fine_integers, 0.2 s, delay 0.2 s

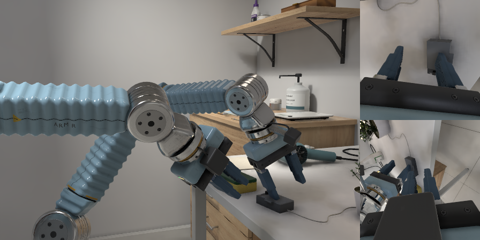R 521 186 93, 37 67 -64, -31 -56 -77, 17. L 571 372 48, 31 31 -90, -65 -62 -44, 60. Camera 730 -401 290, -48 87 -13, 88 48 -1
52099,18580,9317,-22099,5756,-2703,1738,57142,37235,4781,-24945,10661,-2408,6012

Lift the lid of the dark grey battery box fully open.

52114,18586,9322,-22099,5758,-2702,1738,56780,37209,5145,-25730,10477,-3402,6101
